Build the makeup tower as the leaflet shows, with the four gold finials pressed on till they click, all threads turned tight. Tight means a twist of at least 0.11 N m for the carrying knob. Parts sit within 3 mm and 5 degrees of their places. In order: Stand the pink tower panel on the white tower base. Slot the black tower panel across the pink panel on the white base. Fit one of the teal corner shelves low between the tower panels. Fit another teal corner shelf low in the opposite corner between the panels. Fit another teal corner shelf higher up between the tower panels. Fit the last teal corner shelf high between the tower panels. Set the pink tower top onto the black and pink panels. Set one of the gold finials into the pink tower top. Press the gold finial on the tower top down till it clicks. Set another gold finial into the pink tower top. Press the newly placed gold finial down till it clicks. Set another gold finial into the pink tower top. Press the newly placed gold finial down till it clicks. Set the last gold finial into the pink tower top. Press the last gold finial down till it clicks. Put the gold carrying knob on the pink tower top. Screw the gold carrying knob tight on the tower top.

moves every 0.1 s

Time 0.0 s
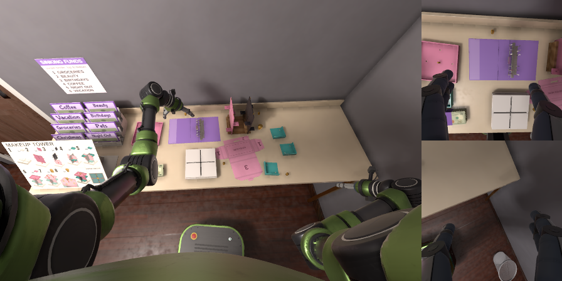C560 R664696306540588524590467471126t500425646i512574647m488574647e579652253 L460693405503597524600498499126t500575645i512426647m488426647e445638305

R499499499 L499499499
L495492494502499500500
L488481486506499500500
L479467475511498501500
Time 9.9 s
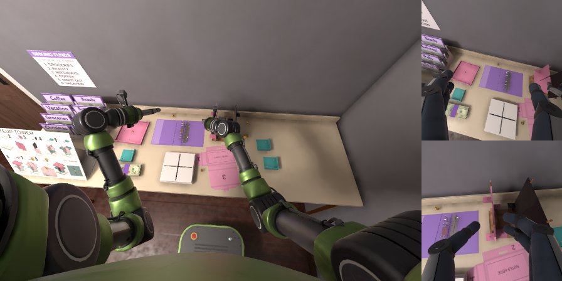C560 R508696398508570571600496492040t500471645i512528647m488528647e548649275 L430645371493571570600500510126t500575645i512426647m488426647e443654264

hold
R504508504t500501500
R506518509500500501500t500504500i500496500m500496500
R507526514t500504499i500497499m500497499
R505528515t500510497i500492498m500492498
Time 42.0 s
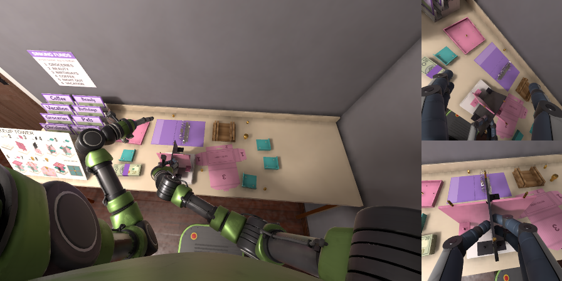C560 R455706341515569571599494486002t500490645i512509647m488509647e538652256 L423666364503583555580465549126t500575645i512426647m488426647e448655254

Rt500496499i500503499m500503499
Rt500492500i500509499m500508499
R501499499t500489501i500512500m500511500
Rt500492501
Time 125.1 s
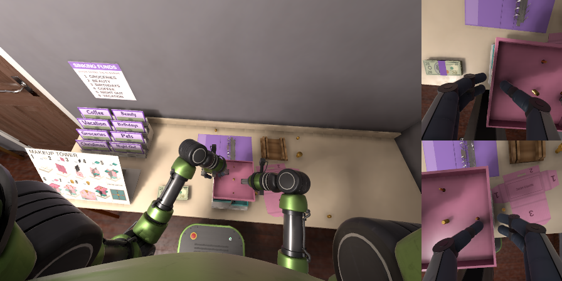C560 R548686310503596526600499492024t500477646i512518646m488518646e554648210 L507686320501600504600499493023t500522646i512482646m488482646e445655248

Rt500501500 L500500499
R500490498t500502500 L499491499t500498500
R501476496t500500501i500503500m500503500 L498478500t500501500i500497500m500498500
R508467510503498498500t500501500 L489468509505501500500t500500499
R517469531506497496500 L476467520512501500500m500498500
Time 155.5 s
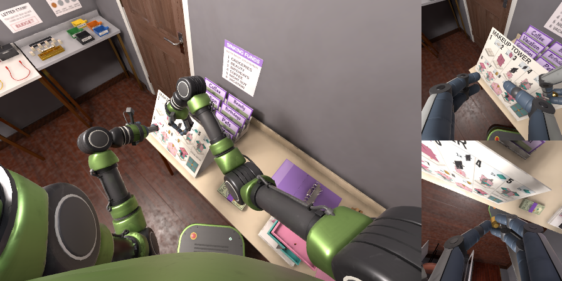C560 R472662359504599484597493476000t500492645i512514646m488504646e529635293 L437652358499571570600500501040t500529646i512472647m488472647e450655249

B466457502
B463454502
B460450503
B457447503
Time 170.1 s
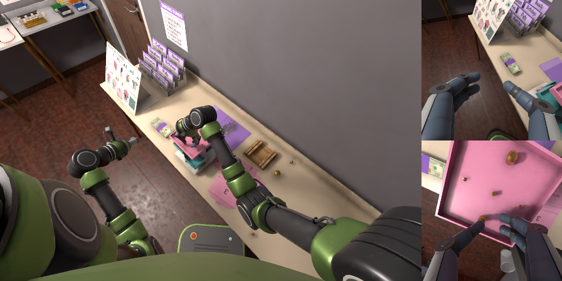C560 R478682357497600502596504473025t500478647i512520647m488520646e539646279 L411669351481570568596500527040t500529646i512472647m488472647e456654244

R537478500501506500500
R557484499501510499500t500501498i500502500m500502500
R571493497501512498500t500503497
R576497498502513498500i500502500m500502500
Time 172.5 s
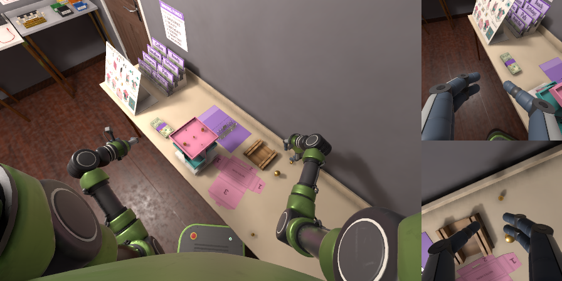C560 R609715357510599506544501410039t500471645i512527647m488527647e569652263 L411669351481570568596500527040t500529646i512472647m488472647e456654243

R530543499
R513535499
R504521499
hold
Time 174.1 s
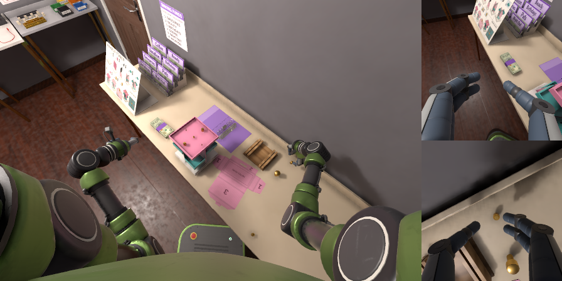C560 R617728357512599506538500407039t500471645i512527647m488527647e572651267 L411669351481570568596500527040t500529646i512472647m488472647e456654243

R503523492t500505500i500496500m500496500
R503526494t500503499i500497499
R503521497t500501500i500499500
R502512499t500502500i500497500m500498500
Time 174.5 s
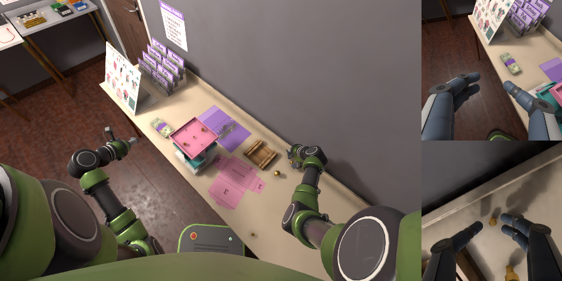C560 R617736356513599505538500407031t500476645i512523646m488524647e574650268 L411669351481570568596500527040t500529646i512472647m488472647e456654243

R501505500t500500501i500500501m500499500
Rt500502500i500498500m500497500
Rt500506499i500495499m500494499
Rt500510497i500492498m500491498
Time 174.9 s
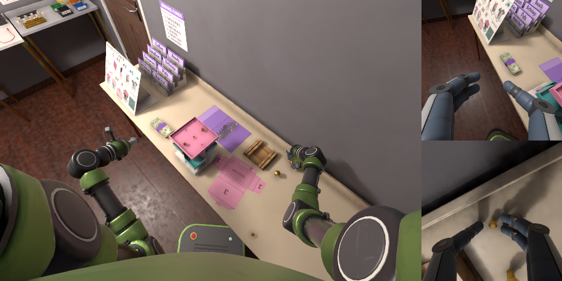C560 R618737356513599505538500407026t500478645i512521646m488522646e574650269 L411669351481570568596500527040t500529646i512472647m488472647e456654243

Rt500509497i500492498m500491498
Rt500507498i500493498m500493498
Rt500505499i500495499m500495499
Rt500496503i500501502m500501502
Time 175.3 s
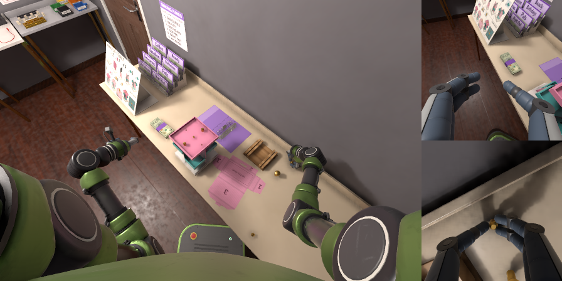C560 R618737356513599505538500407008t500488642i512513644m488513644e574650268 L411669351481570568596501527040t500529646i512472647m488472647e455654243

Rt500493503i500500502m500500502
Ri500499502m500505502
Ri500497501
Ri500496501
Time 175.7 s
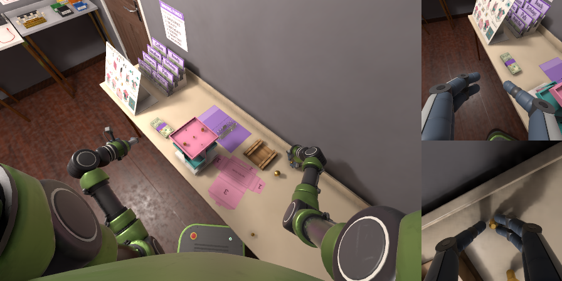C560 R618737356513599505538500407015t500481645i512513647m488514646e574650269 L411669351481570568596500527040t500529646i512472647m488472647e456654243

Ri500495500
Ri500494500
Ri500494500
Rt500503499i500497498m500498500
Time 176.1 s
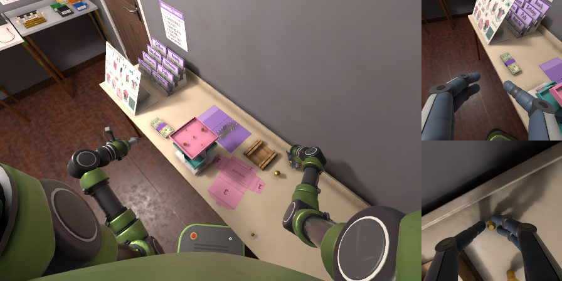C560 R618737356513599505538500407013t500481645i512507647m488515646e574650269 L411669351481570568596500527040t500529646i512472647m488472647e456654243

Rt500508498i500495497m500495499
Rt500511496i500494496m500492497
Rt500507498i500496498m500494498
Rt500503499m500496499
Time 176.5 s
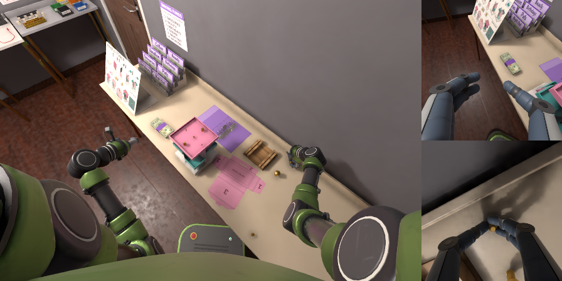C560 R618737356513599505538500407002t500488643i512501644m488512645e574650269 L411669351481570568596500527040t500529646i512472647m488472647e456654243

Rt500501500
Ri500500501
Rt500502500
hold
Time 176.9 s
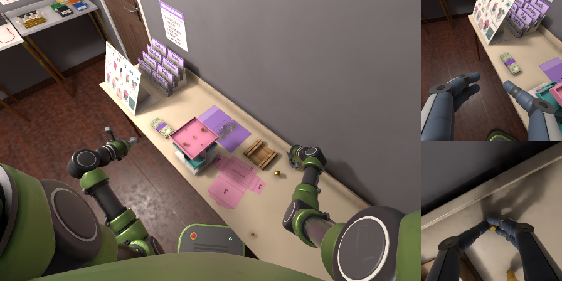C560 R618737356513599505538500407003t500487644i512501644m488512646e574650269 L411669351481570568596500527040t500529646i512472647m488472647e456654243

Rt500503499i500499500m500495499
hold
Rt500504499
Rm500494498
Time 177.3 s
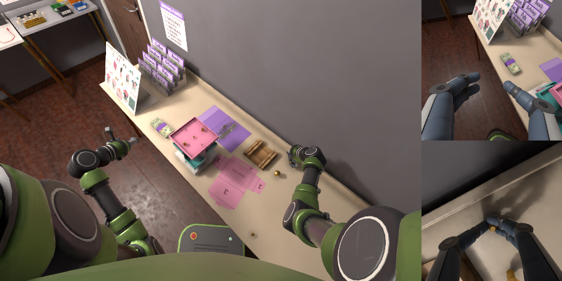C560 R618737356513599505538500407002t500487644i512501644m488512646e574650269 L411669351481570568596500527040t500529646i512472647m488472647e456654243

R499492499i500499500
R497477499500499500500
R487463501500494500500t500504499
R471453503500487499500i500499499m500493498
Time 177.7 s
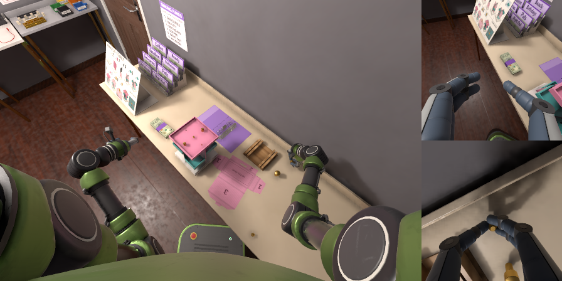C560 R617732356513599506539500408002t500488644i512500645m488512646e572651266 L411669351481570568596501527040t500529646i512472647m488472647e455654243

R454451504499480499500t500505498i500498499
R442451505499476499500t500506497m500492497
R437452506499473500500t500507497i500498499m500491497
R435453506499472500500i500497499
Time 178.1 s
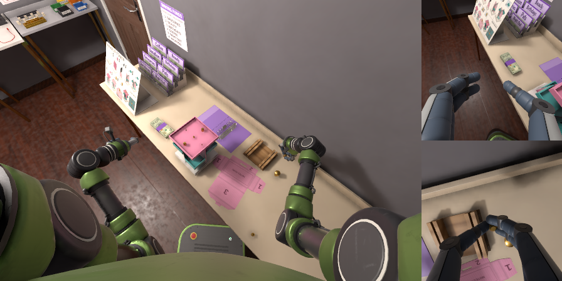C560 R600716358513599508561499421000t500488644i512499644m488512646e567653262 L411669351481570568596500527040t500529646i512472647m488472647e456654243

R435453507499472500500
R435453506499472500500
R435453506499472500500m500490496
R435453506499472500500
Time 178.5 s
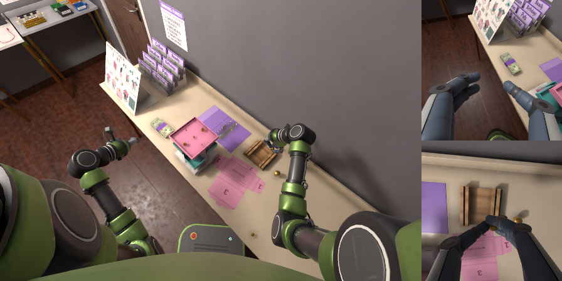C560 R579700360511599511583497444000t500488644i512498644m488512646e563653262 L411669351481570568596501527040t500529646i512472647m488472647e456654243

R434453507499472500500
R434454507499472500500
R432458508500471500500
R429464507500471500500
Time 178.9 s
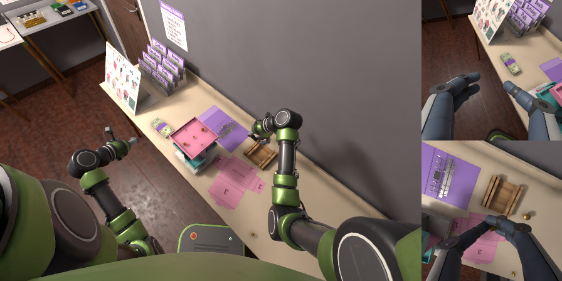C560 R557685363508599513596496473000t500488644i512498644m488512646e561652268 L411669351481570568596500527040t500529646i512472647m488472647e456654243

R426472508500471500500
R423479508500471500500
R422487508500471500500
R421493508500471500500t500503499i500501500m500492497
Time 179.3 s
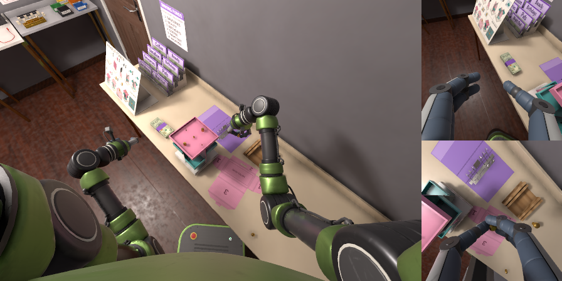C560 R532678366504599515600495506000t500488644i512498644m488512646e555649277 L411669351481570568596500527040t500529646i512472647m488472647e456654243

R421496508500472499500i500499500
R421498508500472499500t500505498m500491496
R421499507500472499500t500504499i500499500m500492497
R421499507500472500500t500505498i500499499m500491496
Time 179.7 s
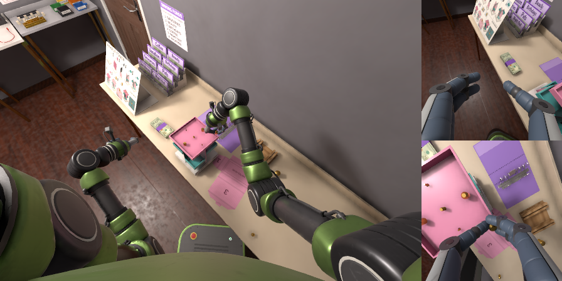C560 R506677369501599515593493537000t500488644i512498644m488512646e546643287 L411669351481570568596500527040t500529646i512472647m488472647e456654243

R423499507500473500500t500506498i500498499m500490496
R425499507500474500500
R438504506500478500500
R456513504501484501500t500507498
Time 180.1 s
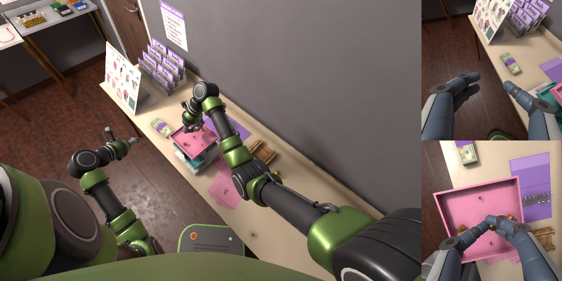C560 R481677372497599515577493563000t500488644i512498644m488512646e533634297 L411669351481570568596500527040t500529646i512472647m488472647e456654242

R477516501501491501500
R491512499
Rt500505498m500491497
Rt500502500i500501501m500493498
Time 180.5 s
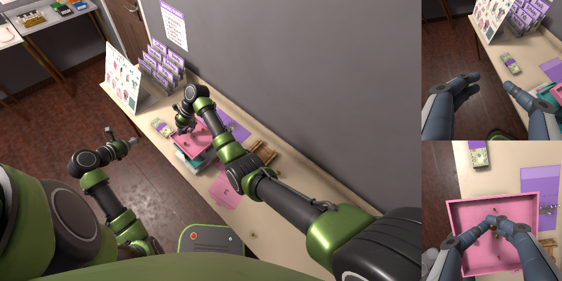C560 R475682372495599515572493569000t500488644i512498644m488512646e530631299 L411669350481570568596500527040t500529646i512472647m488472647e456654242

R501500499500500500500t500501500i500502501m500494498
hold
hold
hold
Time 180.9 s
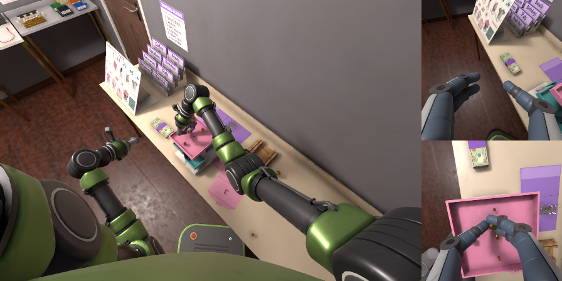C560 R475682373496599515572493569002t500487645i512499645m488512646e530631300 L411669351481570568596500527040t500529646i512472647m488472647e456654243

Rt500504499
Rt500505498i500499499m500493497
hold
Rt500506498i500498500m500491497
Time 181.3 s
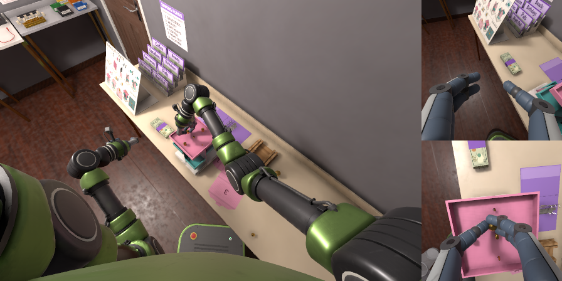C560 R475682373495599515572493569001t500488645i512499644m488512646e530631300 L411669351481570568596500527040t500529646i512472647m488472647e456654243

hold
hold
Rt500504499i500500499m500493497
Rt500503499i500501500
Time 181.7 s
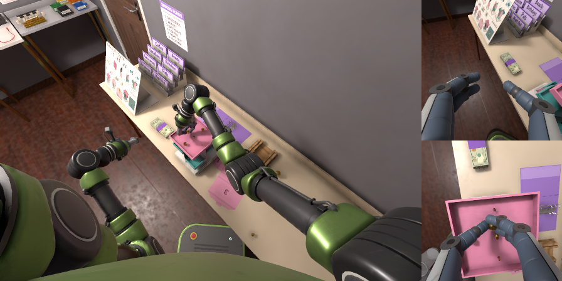C560 R475682373496599515572493569001t500487645i512498645m488512647e530631300 L411669351481570568596500527040t500529646i512472647m488472647e456654242

hold
R500498499m500494498
hold
hold
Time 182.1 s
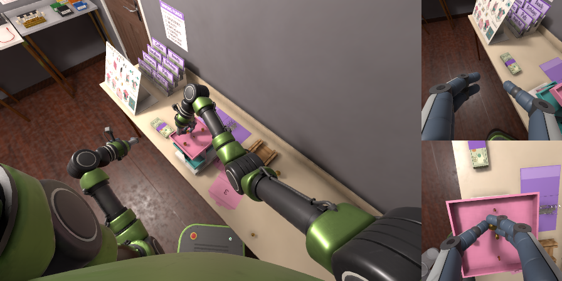C560 R474682373496599515572493569001t500487645i512499645m488512647e530631300 L411669351481570568596500527040t500529646i512472647m488472647e456654242

Rt500505498i500499500m500492497
Rt500506497i500498499m500491496
hold
R500500502
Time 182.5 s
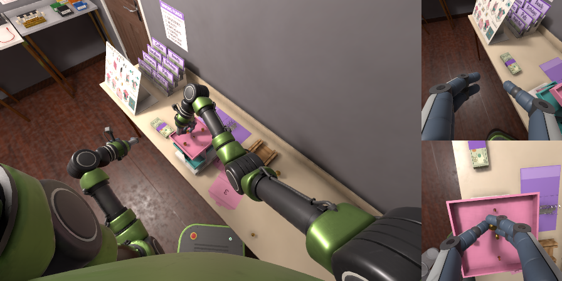C560 R474682373496599515572493569000t500488645i512498644m488511646e530630300 L411669351481570568596500527040t500529646i512472647m488472647e456654242

R497502508t500504499i500499500m500492497
R495503513500500501500t500503500i500501501m500493498
R494505514
R496505511t500504499
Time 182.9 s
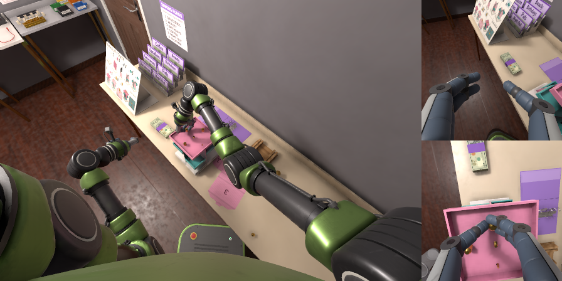C560 R472683377495599515572493569001t500487646i512499645m488511647e528627303 L411669351481570568596500527040t500529646i512472647m488472647e456654242

R498504506
R500502501t500506497i500499499
R501503499t500507497i500498499m500491496
Rt500507497i500497499m500490496
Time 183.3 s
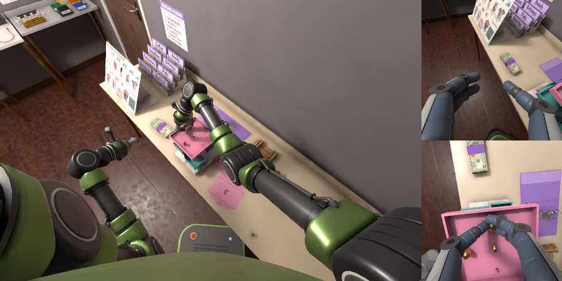C560 R472684378495599515572494569000t500488645i512498645m488511647e527625305 L411669351481570568596500527040t500529646i512472647m488472647e456654243

Rt500508497i500497499m500489496
Rt500509496i500496498m500489495
hold
R501502499
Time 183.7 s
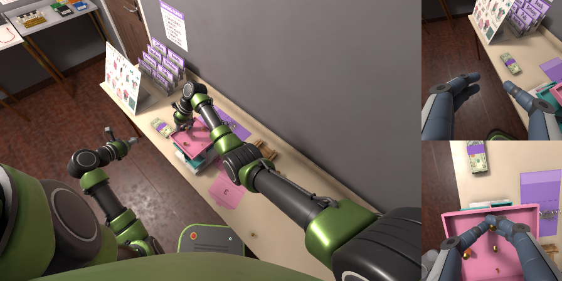C560 R472684378495599515572493569000t500488644i512497644m488512646e527625305 L411669351481570568596500527040t500529646i512472647m488472647e456654243

hold
hold
R501499499
R501498499
